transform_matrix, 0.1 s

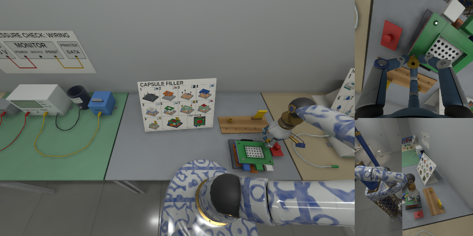R 313 -304 119, -3 -6 -100, 6 100 -7, 21, tips 0 -20 146, 16 9 146, -15 9 146. Base. Head 0 55. Camera 12 151 751, 57 0 -82, 0 -100 0
matrix: -0.998 0.058 -0.033 0.313 0.060 0.996 -0.065 -0.304 0.030 -0.066 -0.997 0.119; gripper: 0.021; thumb: 0.000 -0.020 0.146; index: 0.016 0.009 0.146; middle: -0.015 0.009 0.146
base: 0.000 0.000 0.000
head: -0.002 0.960

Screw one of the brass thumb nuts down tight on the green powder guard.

matrix: -0.998 0.058 -0.035 0.313 0.061 0.996 -0.070 -0.304 0.031 -0.072 -0.997 0.115; gripper: 0.007; thumb: 0.000 -0.010 0.142; index: 0.003 0.002 0.139; middle: -0.003 0.001 0.139
